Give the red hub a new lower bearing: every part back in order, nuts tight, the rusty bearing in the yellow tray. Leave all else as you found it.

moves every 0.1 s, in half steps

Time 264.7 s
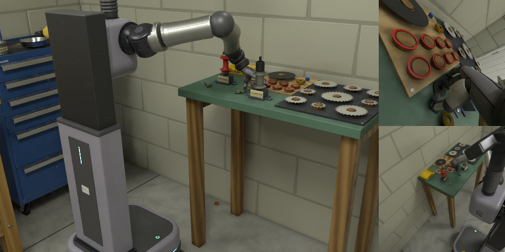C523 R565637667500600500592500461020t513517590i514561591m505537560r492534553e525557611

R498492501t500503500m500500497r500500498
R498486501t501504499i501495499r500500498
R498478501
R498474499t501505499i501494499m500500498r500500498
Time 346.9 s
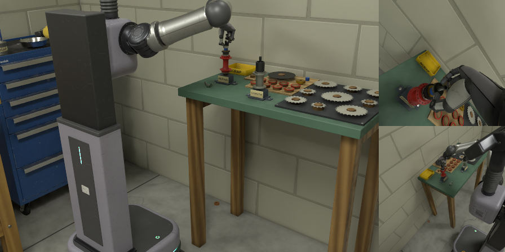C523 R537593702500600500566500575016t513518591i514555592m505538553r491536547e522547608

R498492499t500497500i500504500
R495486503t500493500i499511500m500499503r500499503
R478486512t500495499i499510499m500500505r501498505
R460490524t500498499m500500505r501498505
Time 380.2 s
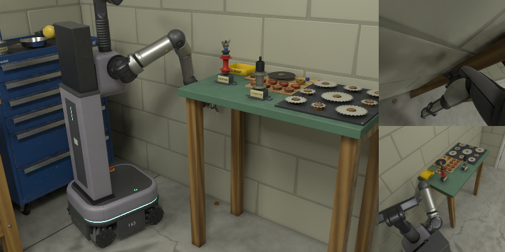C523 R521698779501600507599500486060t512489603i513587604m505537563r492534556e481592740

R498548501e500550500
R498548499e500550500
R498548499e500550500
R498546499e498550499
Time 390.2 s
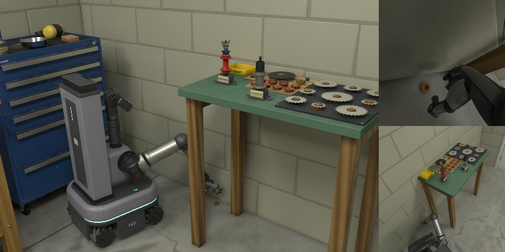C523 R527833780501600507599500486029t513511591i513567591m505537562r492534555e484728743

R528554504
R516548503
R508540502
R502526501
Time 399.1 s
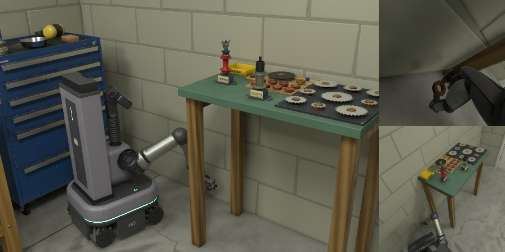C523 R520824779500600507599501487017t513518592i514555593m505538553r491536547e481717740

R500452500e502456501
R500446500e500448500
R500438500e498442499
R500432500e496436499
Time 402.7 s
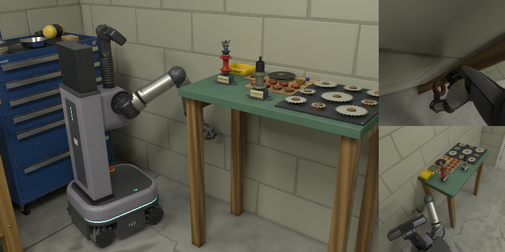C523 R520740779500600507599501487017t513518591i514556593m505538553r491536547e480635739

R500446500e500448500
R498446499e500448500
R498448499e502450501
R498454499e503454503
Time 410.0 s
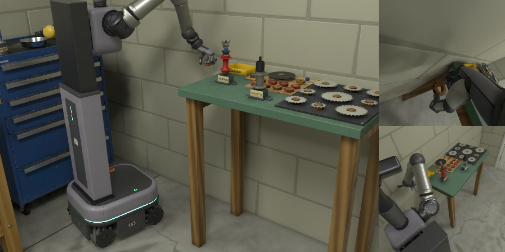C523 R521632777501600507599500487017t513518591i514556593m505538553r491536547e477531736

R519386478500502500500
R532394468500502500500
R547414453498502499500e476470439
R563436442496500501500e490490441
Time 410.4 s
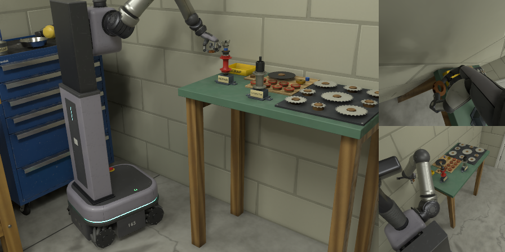C523 R526616773501600507599500486016t513518591i514556593m505538553r491536547e471522727

R572462432494500500500e505506447
R579480430494500500500e514518454
R582488426494500500500e518526460
R582494426494500500500e521530464
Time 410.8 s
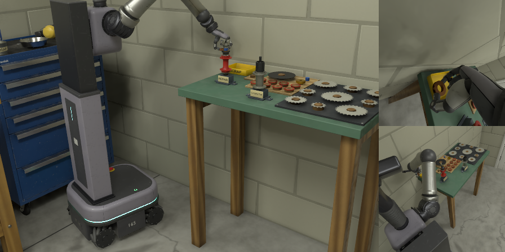C523 R541611759500600503599500486016t513518591i514556593m505538553r491536547e472524718

R580502428494500500500e524536469
R574512432494500500500e526538474
R561524443e526540483
R546532457e526536491
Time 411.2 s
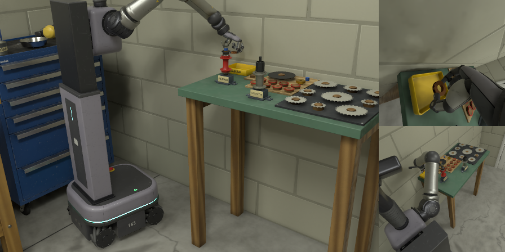C523 R553614748500600500599500486016t513518591i514556593m505538553r491536547e476530714

R534540468e523534499
R528542475i502490495e520532502
R518530482e514524502
R509516492e508514500
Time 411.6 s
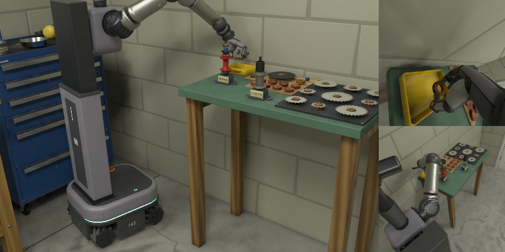C523 R558620744500600500599500486017t513518592i514556593m505538553r491536547e480535714

R501504498
hold
hold
hold
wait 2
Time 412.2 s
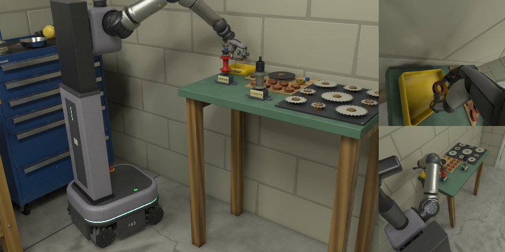C523 R558621744500600500599500486017t513518592i514556593m505538553r491536547e480536714

R504516501
R510534501
R511546499
R509546498
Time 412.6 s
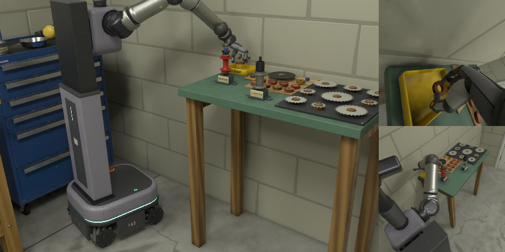C523 R559626744500600500599500486017t513518592i514556593m505538553r491536547e482539716

R504542499
R500538500
R498526501
hold
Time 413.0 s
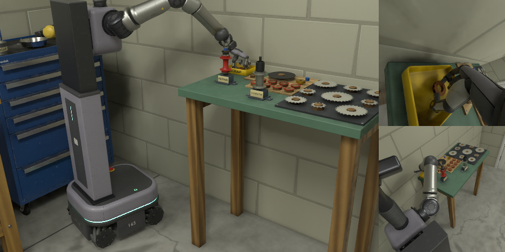C523 R560632744500600500599500486017t513518592i514556593m505538553r491536547e484542718

hold
hold
hold
R498500501
R498502501
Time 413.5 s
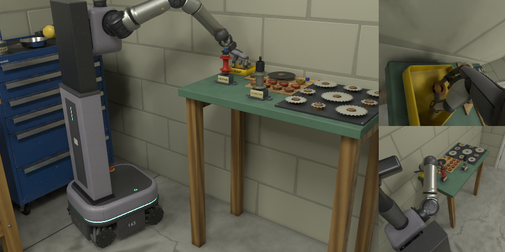C523 R560633744500600500599500486017t513518592i514556593m505538553r491536547e484543719

R498506501
R498506499
R498508499
R498506499
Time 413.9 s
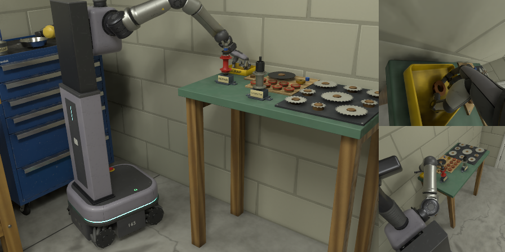C523 R560634744500600500599500486017t513518592i514556593m505538553r491536547e485543719

R498508499
R498506501
R498506501
R498498501
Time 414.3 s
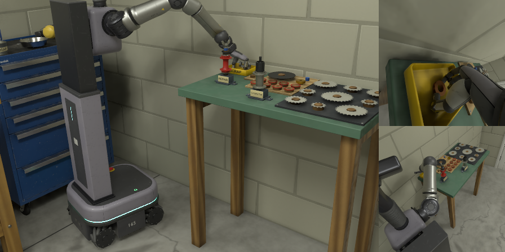C523 R560635744501600500599499486017t513518591i514555592m505538553r491536547e485544720

hold
hold
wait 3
Rt499502499i501493497
Rt500501499i501497499
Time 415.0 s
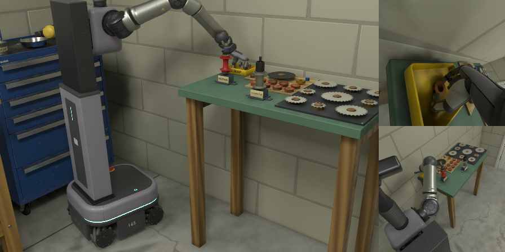C523 R560635744500600500599500486017t513518592i514555592m505538553r491536547e485544720

Rt500499500i500501500
R498496499t500498500i500502500
R498492499t499496500i499503500
R498484499t499495500i499504500
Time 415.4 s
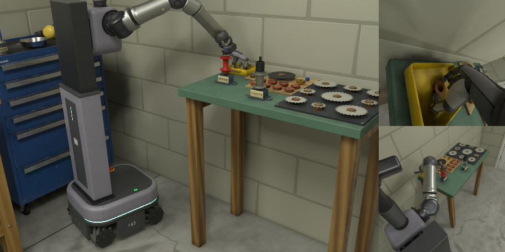C523 R560635744500600500599500486019t513516592i515557593m505538553r491536547e485543719

R498466501t498494500i499510499m500499504r500499504
R498448501t500498499i499508499m500499506r501498505
R496438501t501500499m500499506r501498506
R493432502m500500505r500499504
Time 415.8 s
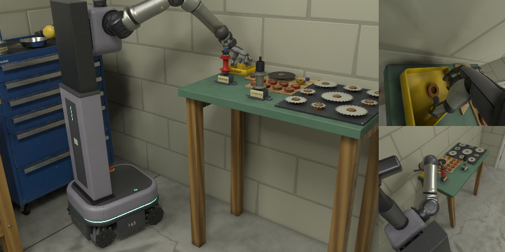C523 R560628744500600500599500486028t512511591i513566592m505537558r492534552e483540717

R477434508m500500504r500500503
R456438516e468452480
R428452527e462444489
R405466532r500500501e456440495
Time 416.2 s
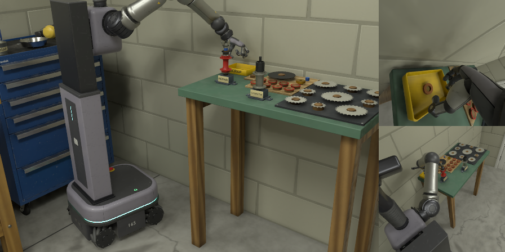C523 R554618746500600500599500486027t513512591i513567592m505537562r492534555e478532715

R388478532e452438500
R382484524500502500500e451442498
R385490508500512500500e453450497
R390498490500524500500
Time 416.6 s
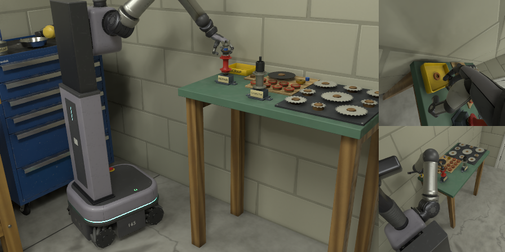C523 R538615750501600500599499485027t513512591i513567592m505537562r492534555e470522714

R395504473499532502500
R398510464499534502500
R400512458499534502500
R406512460500534500500e472482488
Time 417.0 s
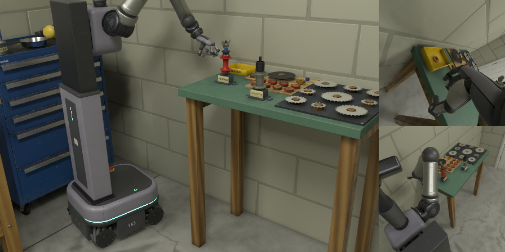C523 R518617744500600500594500466027t513512591i513567592m505537562r492534555e463516714

R434506470500524500500e483488489
R465502485e492496493
hold
hold
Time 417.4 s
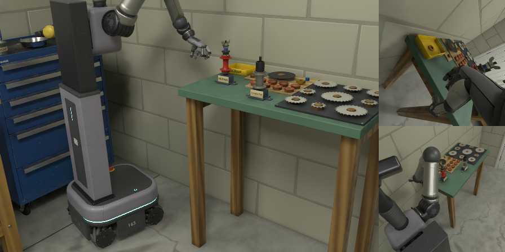C523 R510617741501600500590499457027t513512591i513567592m505537562r492534555e461515712

hold
hold
hold
hold
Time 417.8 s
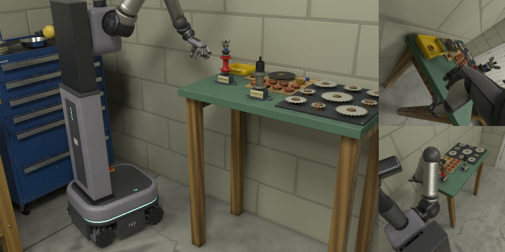C523 R510617741500600500590500457027t513512591i513567592m505537562r492534555e461515712

R499500502
hold
hold
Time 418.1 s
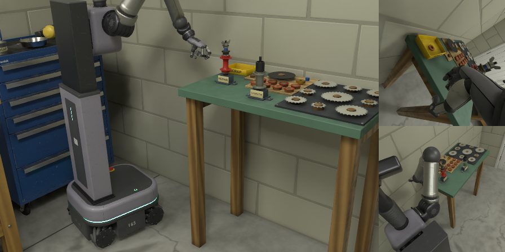C523 R510618741500600500590500457027t513512591i513567592m505537562r492534555e461515712

hold
R498500501
hold
hold
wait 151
done
